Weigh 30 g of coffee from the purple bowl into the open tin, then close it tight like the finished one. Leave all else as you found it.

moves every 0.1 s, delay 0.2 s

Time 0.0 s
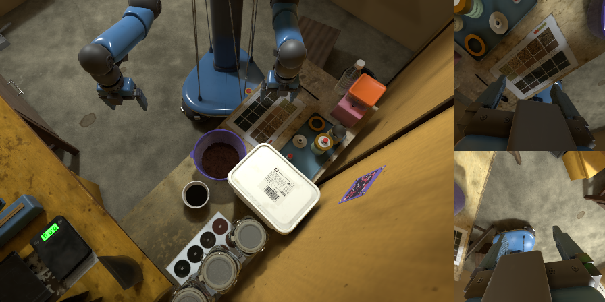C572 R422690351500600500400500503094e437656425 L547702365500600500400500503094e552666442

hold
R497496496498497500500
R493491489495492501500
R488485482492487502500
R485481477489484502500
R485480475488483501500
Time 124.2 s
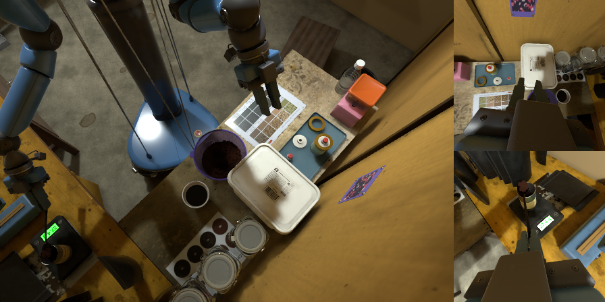C572 R357706269516575435403500476008e374640380 L530640320536577447417500445022e473641407

R501479496520500504500
R501477493523500505500
R502475489525500506500
R503475486526500506500
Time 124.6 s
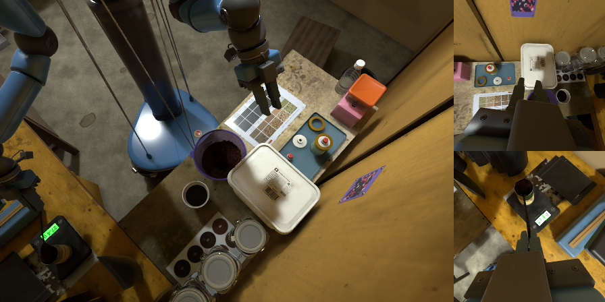C572 R358698268511589455403500476008e371640369 L530640321536577447417500445022e473641407

R504476483526500506500
R505478480526500506500
R506480478525500505500
R506481477524500505500
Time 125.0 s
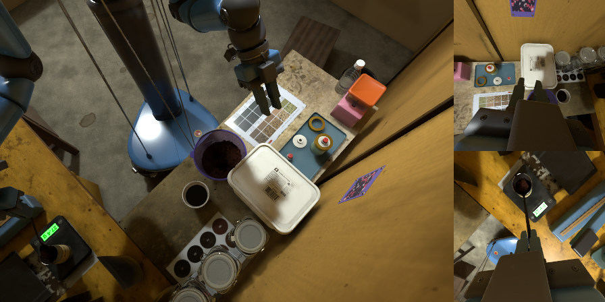C572 R359688261501600492403499477008e368635341 L530640320536577447417500445022e473641407

R505485479520500505500
R504490484515500504500
R502495492508500502500
R501498498503500500500
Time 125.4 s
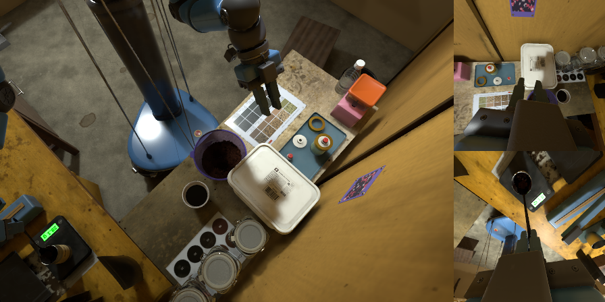C572 R361681252493596525403499477008e369619315 L530640320536577447417500445022e473641407

hold
hold
hold
R500500500
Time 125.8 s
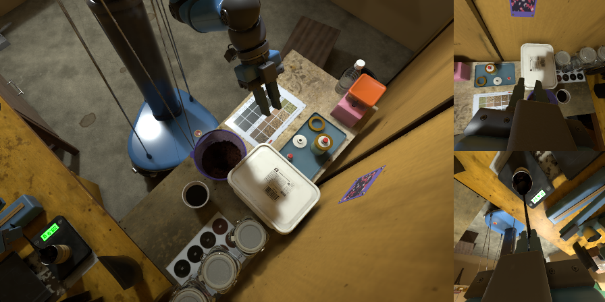C572 R362680251493595531403500477008e369617312 L530640320536577447417500445022e473641407

hold
hold
hold
hold
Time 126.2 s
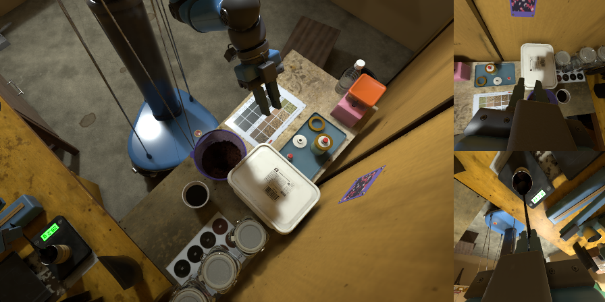C572 R362680251493595530403500477008e369617312 L530640320535577447417500445022e473641407

hold
R498500508492500498500
R496500515485500497500
R497500521482499496500
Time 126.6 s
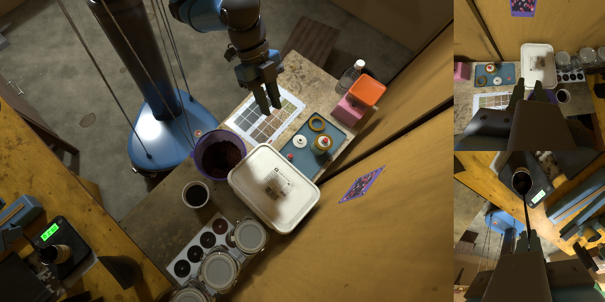C572 R362680251494596526403500477008e369620316 L530640320536577447417500445022e473640407

R500500523481497495500
R507499522484493495500
R518497518491487497500
R528497514497483499500
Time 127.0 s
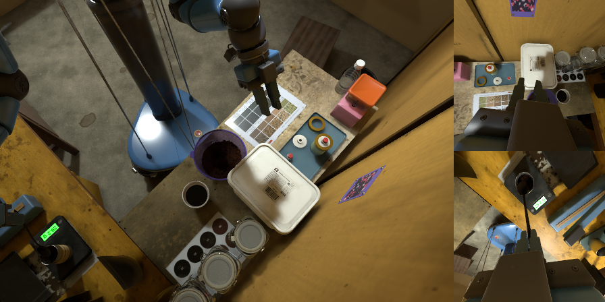C572 R362680261500600499404500472008e369634340 L530640321536577447417500445022e473641407

R534497513499480499500
R537496513499478499500
R538496514498478499500
R538497515498478498500
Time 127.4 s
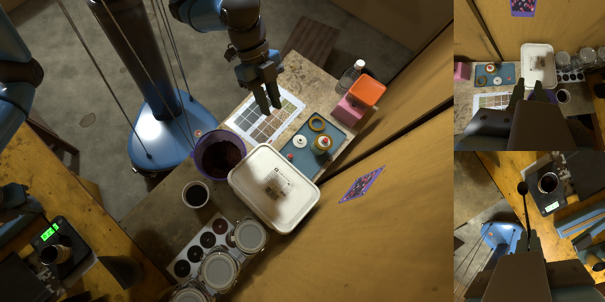C572 R376678267503600496417500445008e373637348 L530640320536577447417500445022e473641407

R538497515499477498500
R538498514499477498500
R539499513499478498500
R540499513499478498500
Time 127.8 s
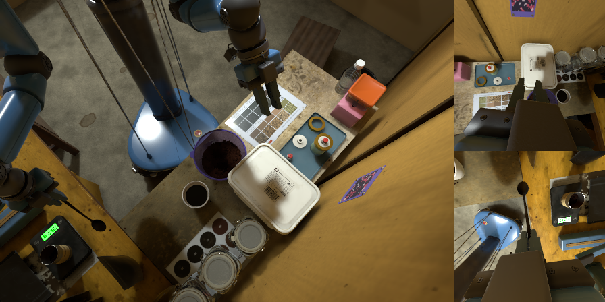C572 R393677274506600495441500420008e376638353 L530640321536577447417500445022e473641407

R541499514499478497500
R541500514500478497500
R542500514500478497500
R543500515500478497500
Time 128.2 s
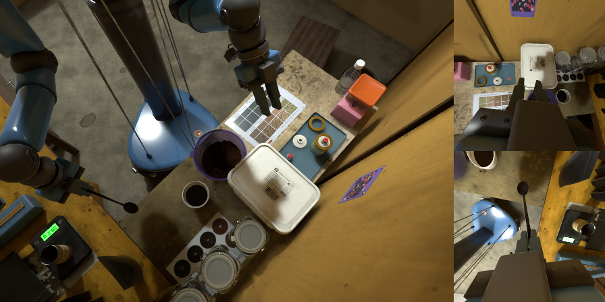C572 R411677280511599497471500404008e379638355 L530640320536577447417500445022e473641407

R544501516500477498500
R546501516500477497500
R547501517500478497500
R547501518500478497500
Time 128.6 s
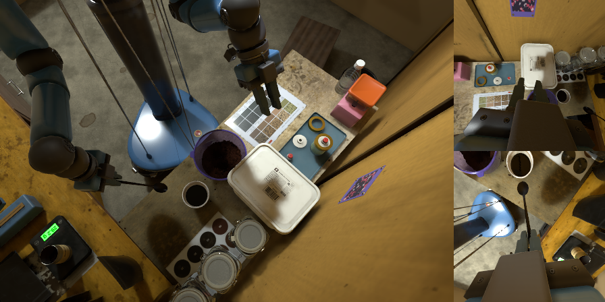C572 R431678287515599501505500400008e383638354 L530640320536577447417500445022e473641407

R548501520500478497500
R549501521501478497500
R548502521501479498500
R542502519501482498500
